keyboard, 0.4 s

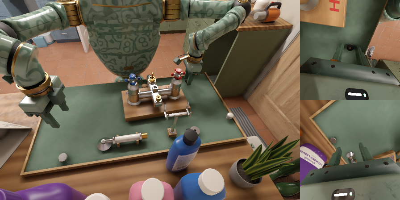R -271 403 270, 1 100 0, 7 0 100, 54. L 206 516 578, 0 100 0, -12 0 99, 37. Base. Camera 1440, 2 76 65, 100 -3 0

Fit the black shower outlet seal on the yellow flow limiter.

L> x6
